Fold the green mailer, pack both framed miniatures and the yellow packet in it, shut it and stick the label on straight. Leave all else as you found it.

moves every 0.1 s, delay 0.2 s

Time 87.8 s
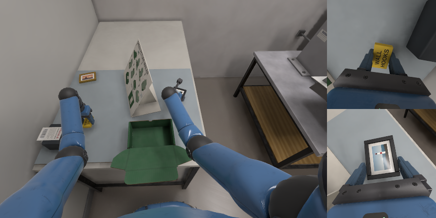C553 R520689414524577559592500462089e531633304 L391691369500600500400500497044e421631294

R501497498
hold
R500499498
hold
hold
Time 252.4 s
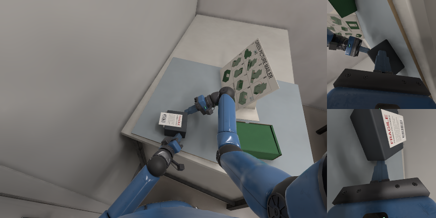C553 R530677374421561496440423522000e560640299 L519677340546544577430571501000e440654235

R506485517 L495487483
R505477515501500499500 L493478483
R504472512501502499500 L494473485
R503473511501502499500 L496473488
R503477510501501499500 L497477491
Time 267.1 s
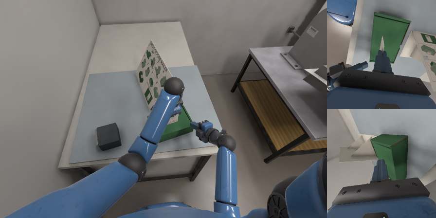C553 R538681359456552573510584446000e547653238 L509663360499599511467489594000e472632289

hold
R500500500
hold
L500500501
hold
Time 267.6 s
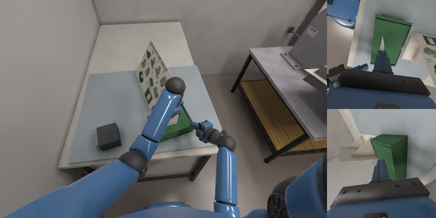C553 R538681359456552573510584446000e547653238 L509664360497600508467491594000e472631290

hold
hold
L503508499497500499500
L505516498495500498500
L502516502495500498500
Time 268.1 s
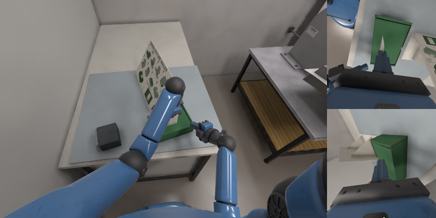C553 R538681359456552573510584446000e547653238 L508664360497600508467491594000e472631290

L498513507496500498500
L495511513497500499500
L493513517
L493514520501500500500
R497500500 L493516520503500500500
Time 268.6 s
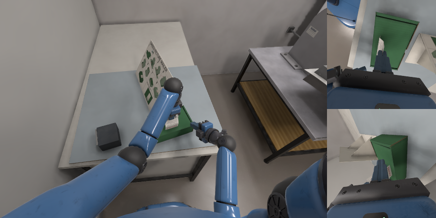C553 R538681359456552573510584446000e547653238 L508672363500600500467500595000e472628294

R485502499 L494519518504500501500
R471504497 L494520515504500502500
R463505495 L496519512505500502500
R462506495 L497518508505500501500
R467505496 L498515504504500501500
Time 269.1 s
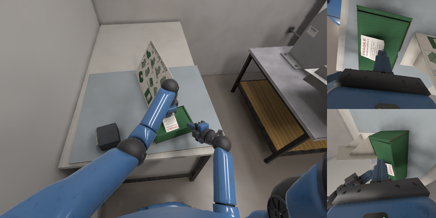C553 R531682359456552573510584446000e548653236 L505682373498600504467496594000e471624298

R473504497 L499510502
R485502498 L500505501501500500500
L500502500501500500500
R500500500
hold
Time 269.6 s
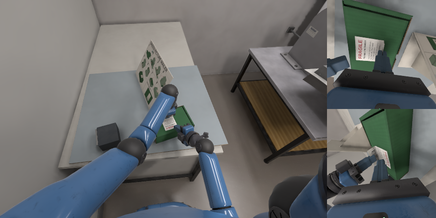C553 R516685357456552573510584446000e552652235 L504688376497600509468490594000e472624298

hold
hold
R488507509
R478515516
R483515511
R495511503
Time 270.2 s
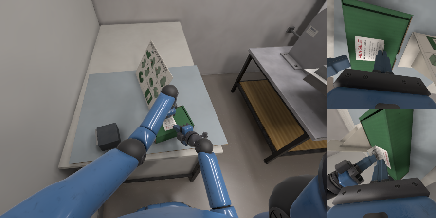C553 R514686359456552573510584446000e551653237 L504688376497599510468489594000e471625298

R500508500
R500506500 L500500500500500500526
R500506500
hold
hold
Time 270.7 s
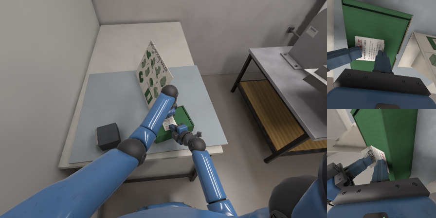C553 R509691362456551574509584447000e551653241 L504688376497599510468489594000e471625298

hold
hold
L499499504500500500524
L496497516503499501500
L492495527506499502500
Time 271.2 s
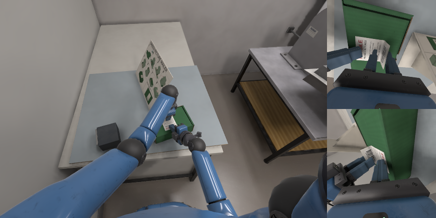C553 R509691362456551574509585447000e551653241 L504688376497599510468489594026e471625298

L492496526509500503500
L494500518511500504500
L497506511508500503500
L498511507504500502500
L499514505
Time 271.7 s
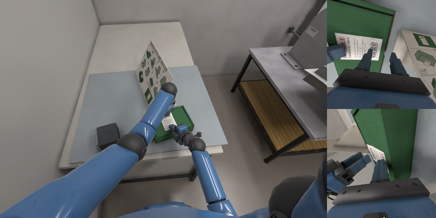C553 R510691362456551574509585447000e552653241 L501687386492597522467476592050e472622301

L500514502
L500508501
R500504500
R500499500 L500499500
R502493498 L501492498
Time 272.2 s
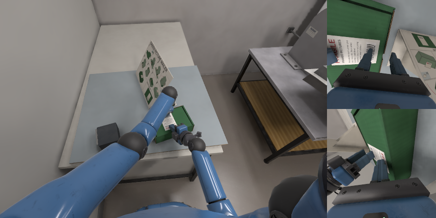C553 R510691363456551574509585448000e552653242 L501692388491596526468473591050e473620303

R513486492 L503490492
R525482486 L506493484
R533483488 L506499481
R537486495 L505504484
R541489502 L503510491
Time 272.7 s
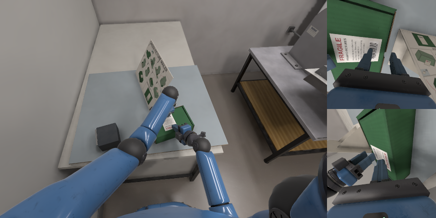C554 R515686358456552573510584446000e551653236 L502689383491596526468473591050e472625296

R545490506500500500540 L501513498
R546490508 L500510502
R545490507 L500508502
R543491507
R540493507
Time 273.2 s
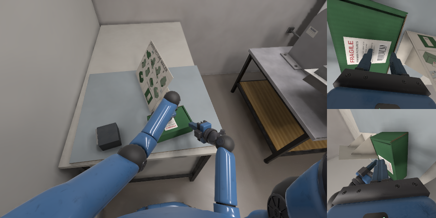C553 R536680359456551573510584447000e547653239 L503691380491596526468473591050e472628295

R534494506
R526495505
R514497504
hold
R501501502
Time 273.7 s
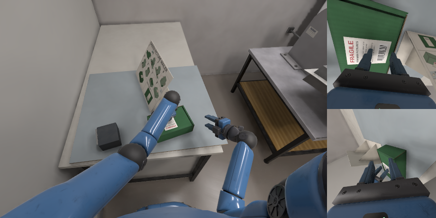C553 R558675361456551573510584447040e548654248 L503691380491596525468474591050e472627296

hold
L500505502
L500494501502500500500
L499482500503500501500
L494477497504500501500
L488480490504500501500
